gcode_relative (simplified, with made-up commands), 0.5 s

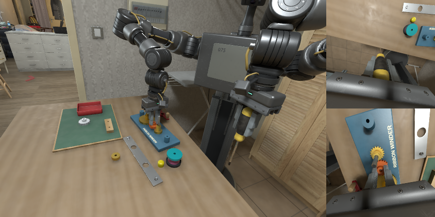R 444 -210 55, 0 0 -100, 92 -38 0, 19. L 520 146 224, 0 0 -100, -52 -85 0, 29. Base. Camera 958 156 462, -75 -47 -47, -56 82 8

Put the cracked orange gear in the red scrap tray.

T1 G91 G1 X15.5 Y-63.1 Z39.2 A0.0 B-0.1 C-1.6 S0.2
T2 G91 G1 X0.0 Y0.0 Z0.0 A0.0 B0.0 C0.0 S0.5
